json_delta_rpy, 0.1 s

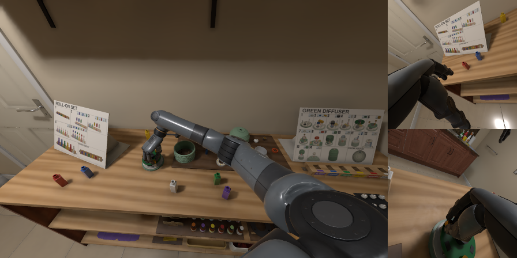R 610 -38 65, -4 8 -100, -33 94 9, 8, tips 17 33 123, 24 58 125, 6 58 124, -14 42 57. L 426 428 292, 0 1 -100, -100 0 0, 96, tips 17 13 122, 29 -106 123, 6 -107 125, -18 -107 121. Base. Head -25 38. Camera 127 -37 611, 71 -33 -62, -43 -90 0

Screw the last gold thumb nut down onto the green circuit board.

{"right": {"rotation": {"roll": -0.4, "pitch": 0.1, "yaw": -9.0}, "grip": 0.00}}
